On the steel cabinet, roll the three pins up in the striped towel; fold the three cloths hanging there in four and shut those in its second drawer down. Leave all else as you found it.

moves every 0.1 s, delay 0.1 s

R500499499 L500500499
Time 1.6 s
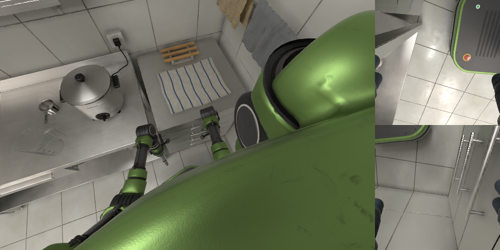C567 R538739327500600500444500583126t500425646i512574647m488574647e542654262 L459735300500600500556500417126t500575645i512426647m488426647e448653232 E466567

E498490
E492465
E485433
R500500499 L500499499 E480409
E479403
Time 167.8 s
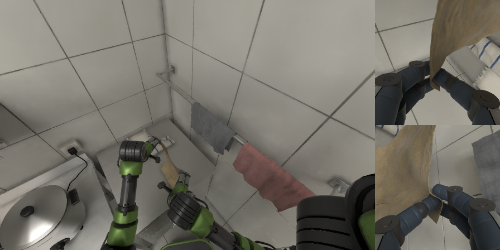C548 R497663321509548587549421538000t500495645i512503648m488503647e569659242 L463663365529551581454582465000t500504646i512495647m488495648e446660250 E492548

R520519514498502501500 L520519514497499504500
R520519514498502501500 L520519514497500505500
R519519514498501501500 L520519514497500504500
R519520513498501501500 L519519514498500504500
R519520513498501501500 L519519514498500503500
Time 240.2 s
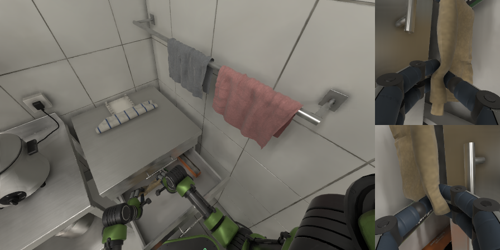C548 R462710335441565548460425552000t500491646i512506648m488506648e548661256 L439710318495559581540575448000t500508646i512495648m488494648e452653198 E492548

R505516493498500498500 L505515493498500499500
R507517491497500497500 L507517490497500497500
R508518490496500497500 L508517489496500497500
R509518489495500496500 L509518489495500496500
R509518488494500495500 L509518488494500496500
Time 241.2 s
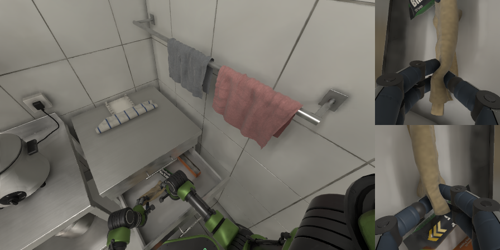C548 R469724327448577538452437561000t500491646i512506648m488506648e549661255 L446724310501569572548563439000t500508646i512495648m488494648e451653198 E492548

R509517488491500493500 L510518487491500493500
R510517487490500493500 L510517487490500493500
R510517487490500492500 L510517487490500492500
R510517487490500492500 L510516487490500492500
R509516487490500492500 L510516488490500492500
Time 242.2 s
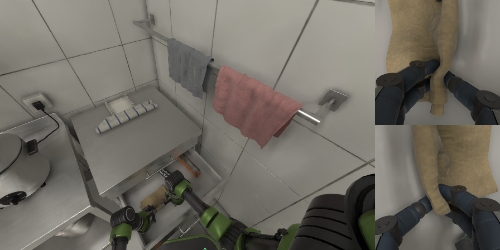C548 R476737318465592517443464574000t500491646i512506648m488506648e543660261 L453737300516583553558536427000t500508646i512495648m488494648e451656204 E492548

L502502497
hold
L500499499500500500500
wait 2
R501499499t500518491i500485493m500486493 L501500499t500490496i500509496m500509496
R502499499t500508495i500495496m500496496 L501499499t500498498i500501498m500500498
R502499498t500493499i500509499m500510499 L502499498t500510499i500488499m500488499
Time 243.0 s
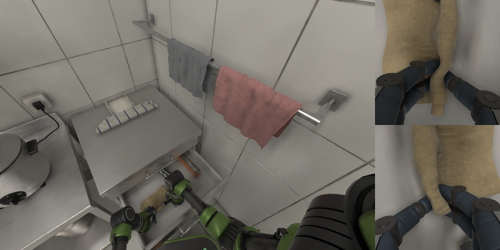C548 R476737318466593516442466574000t500491646i512506648m488507647e543660261 L453738300517584552558534426000t500508646i512494648m488494648e451656205 E492548

R503498497t500484500i500517499m500517500 L503498497t500517499i500482498m500482498
R503498496t500482500i500518499m500518500 L503498496t500518500i500482499m500483499
R503497496t500488500i500513500m500512500 L503497496t500511500i500489500
R503498496t500496500i500505500m500505500 L503497496t500504500m500496500
R503497496m500501500 L503497496
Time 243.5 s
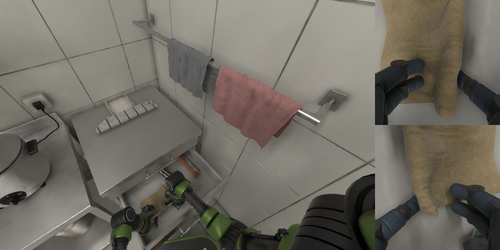C548 R477737316466593516442466574032t500475645i512524646m488524646e544660260 L454737299517584552558534426032t500526645i512476647m488476646e451655203 E492548

R503497496 L503498496
R503497496 L503498496
R503498496 L503497496
R502497496 L503496497
R502495497 L502494498
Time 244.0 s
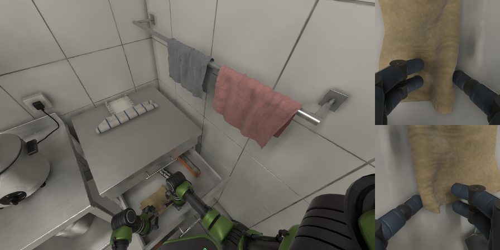C548 R478736315466593516442466574032t500475645i512524646m488525647e546660259 L455736297517584552558534426032t500526645i512476647m488476646e451655201 E492548

R501491499 L501491499
R499485501501500500500 L499485500501500501500
R498479502502500501500 L498479501
R497474503 L498474502501500501500
R498471503502500502500 L497471503502500501500
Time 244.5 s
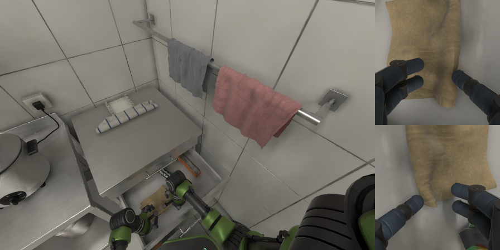C548 R478729316465592517443464574032t500475645i512524646m488525647e547660258 L455729298516583553557535426032t500526645i512476647m488476646e451654200 E492548

R497468503503500502500 L497469504503500502500
R497466503505500504500 L497466504505500504500
R497462504508500506500 L497462504508500506500
R497458504511500508500 L497458504511500509500
R496455505513500510500 L497455505513500510500
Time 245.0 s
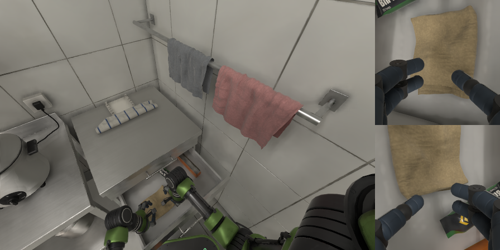C548 R476714318458587526446454570032t500475645i512524646m488525647e549661255 L453714300510579560554546430032t500526645i512476647m488476646e451652195 E492548

R496456504513500511500 L496455505514500511500
R497462504512500510500 L497462505513500509500
R498471503509500507500 L498471503510500507500
R499482502506500504500 L499482502
R499491501
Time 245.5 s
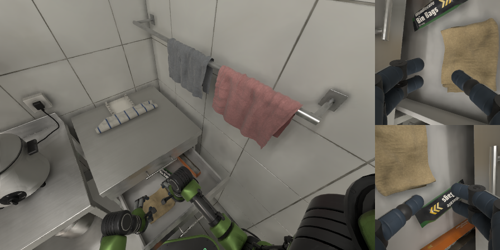C548 R475702320450579536451440563032t500475645i512524646m488525647e554661250 L452702302503571570549561437032t500526645i512476647m488476646e447648188 E492548

hold
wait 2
L500499499
R501496500e500497500 L500496499e499496499
R501491500e500491500 L500491499e499491499
R500483500e500484500 L500484499e499483499
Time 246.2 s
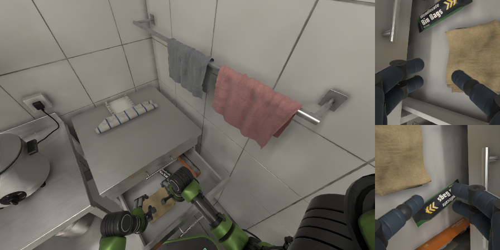C548 R475701320449578537451439562032t500475645i512524646m488525647e554660250 L452701302502570571548561438032t500526645i512476647m488476646e447648187 E492548

R500476499e500477500 L500477499e499477499
R500469499e500473500 L500469500e499473499
R500466499e500471500 L500466500e499471500
R500466500e500471500 L501466500e499471500
R500468500e500471500 L501468500e499471499
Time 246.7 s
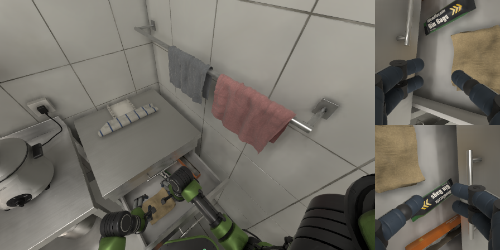C548 R475699320449578537451439562032t500475645i512524646m488525647e554661250 L452700302502570571548561438032t500526645i512476647m488476646e447648187 E492548

R500470500e500471500 L500470500e499471499
R501471500e501471499 L500471500e500471499
R501471500e501471499 L500471500e500471499
R501472499e501471499 L500471499e499471499
R500470499e500471500 L500470499e499471499
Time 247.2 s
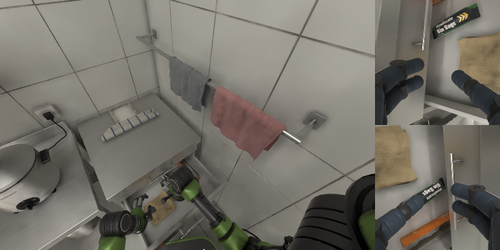C548 R475699320449578537451439562032t500475645i512524646m488525647e554661250 L452699302502570571548561438032t500526645i512476647m488476646e447648187 E492548

R500471499e500471500 L500471499e499471499
R500471500e500471500 L500472500e499471499
R500471500e500471500 L501471500e499471499
R500471500e500471500 L501471500e499471499
R500473499e501471499 L501473499e499471499
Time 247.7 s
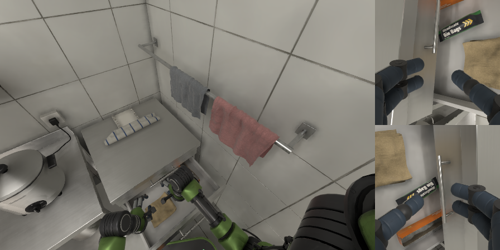C548 R475699320449578537451439562032t500475645i512524646m488525647e554660250 L452699302502570571548561438032t500526645i512476647m488476646e447647187 E492548

R501478499e502472498 L500478499e499471499
R501485499e501479498 L500485499e500479499
hold
hold
hold
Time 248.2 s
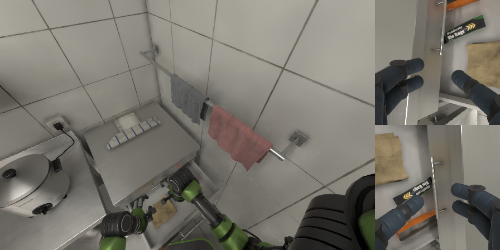C548 R475701320449578537451439562032t500475645i512524646m488525647e554661250 L452701302502570571548561438032t500526645i512476647m488476646e447648187 E492548

hold
R501500503502503500500t500492500i500508500m500507500 L497497505502501503500t500507500i500492500m500492500
R502500506504507500500t500491500i500509500m500508500 L493495511503502505500t500509500i500491500m500491500
R504501510507512500500 L488493519505503509500
R505501514509515499500m500504500 L484491525506504511500
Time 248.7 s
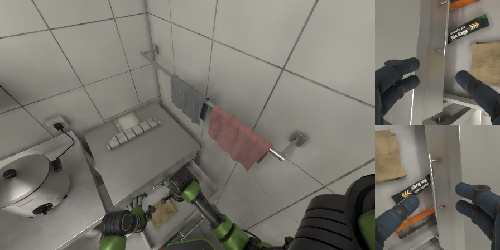C548 R475701322452576543455437563047t500467645i512531647m488531647e555661249 L450700305501569573545565438047t500533646i512469647m488469647e447649189 E492548

R507501516510518499500 L482489529507505513500t500501500m500498500
R508500518511519500500 L482488531507506513500
R510499518511520500500 L483487532507506513500
R510498517512520501500 L485487532507506513500
R511497517512520501500 L486487531507507513500
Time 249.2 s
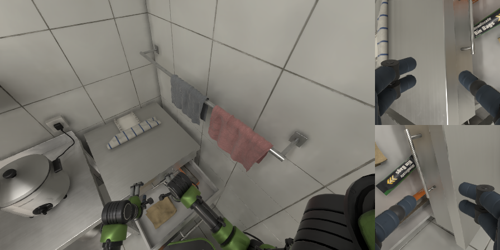C548 R479701329466569564471428563050t500466645i512533646m488533647e557661248 L443696317495561579527577442050t500534645i512467647m488467646e447653197 E492548

R511496517512519502500 L488488531507507512500
R512495516513519502500 L489488532506508511500
R513495515513519503500 L491488532506508511500
R514494515513519503500 L492488533506509511500
R515493514513518503500 L494488533506509511500
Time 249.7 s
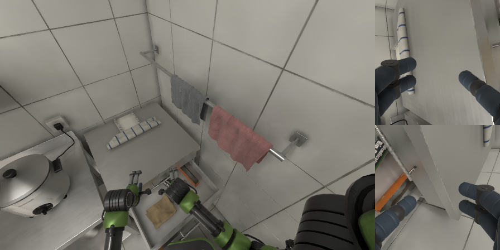C548 R484699336484556582490417555050t500466645i512533646m488533647e558661247 L438691330495553585508585447050t500534645i512467647m488467646e447657207 E492548

R515493514514518503500 L495489534505510510500
R516493513515518503500 L497489534505510510500
R517492512515517503500 L499489536505511510500
R518491512516516503500 L501490537505513510500
R519491512516516502500 L503490538505514510500
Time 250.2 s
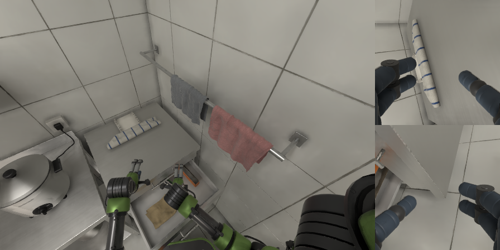C548 R491696343506536593506407535050t500466645i512533646m488533647e559661246 L437686346503546589486588455050t500534645i512467647m488467646e446660219 E492548

R520491511517516501500 L504491539505515510500
R522490510518515500500 L506491541505516510500
R523489509518513498500 L508491542505517510500
R524488508518512496500 L510491542505519511500
R525488508518511494500 L513491541505520510500
